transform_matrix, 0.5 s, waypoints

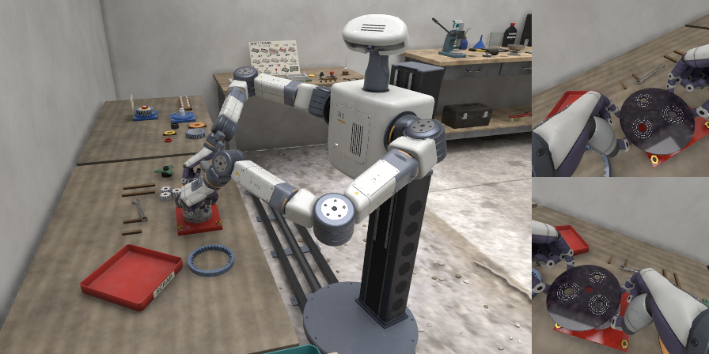R 550 -246 99, 12 32 -94, 94 -34 0, 27, tips 12 18 124, 14 77 125, 7 44 73, -10 40 65, -22 39 58. L 596 -122 99, -12 -32 -94, -94 33 1, 26, tips 12 -18 124, 14 -76 125, 6 -44 70, -10 -41 63, -21 -39 57. Base. Camera 889 895 705, -42 -80 -44, -88 47 -1
right matrix: 0.320 0.940 0.116 0.550 0.884 -0.340 0.321 -0.246 0.341 0.000 -0.940 0.099; gripper: 0.027; thumb: 0.012 0.018 0.124; index: 0.014 0.077 0.125; middle: 0.007 0.044 0.073; ring: -0.010 0.040 0.065; little: -0.022 0.039 0.058
left matrix: -0.310 -0.943 -0.120 0.596 -0.888 0.332 -0.318 -0.122 0.339 0.008 -0.941 0.099; gripper: 0.026; thumb: 0.012 -0.018 0.124; index: 0.014 -0.076 0.125; middle: 0.006 -0.044 0.070; ring: -0.010 -0.041 0.063; little: -0.021 -0.039 0.057
base: 0.000 0.000 0.000

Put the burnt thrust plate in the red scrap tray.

right matrix: 0.320 0.940 0.116 0.550 0.884 -0.340 0.320 -0.243 0.341 0.000 -0.940 0.101; gripper: 0.026; thumb: 0.015 0.019 0.125; index: 0.015 0.076 0.125; middle: 0.007 0.044 0.072; ring: -0.010 0.041 0.065; little: -0.021 0.039 0.058
left matrix: -0.315 -0.941 -0.120 0.593 -0.884 0.337 -0.323 -0.124 0.345 0.005 -0.939 0.102; thumb: 0.015 -0.019 0.124; index: 0.015 -0.075 0.125; middle: 0.006 -0.044 0.072; ring: -0.010 -0.041 0.065; little: -0.021 -0.039 0.059
base: 0.031 0.120 -0.127
